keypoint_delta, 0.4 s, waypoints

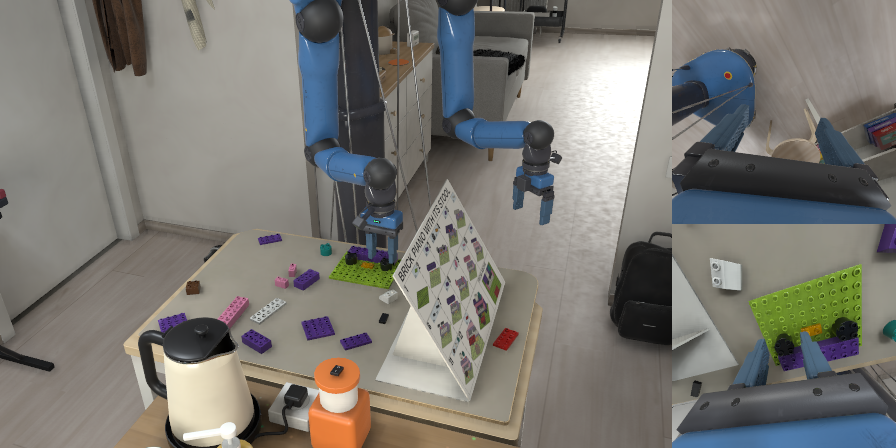R 69 874 1390, 0 100 -1, -88 1 47, 45. L 483 867 1560, 0 100 0, 45 0 -89, 94. Base. Camera 938, -3 49 87, 100 6 0

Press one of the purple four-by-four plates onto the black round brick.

R452502431475500440523500563 L500500500 B500500500
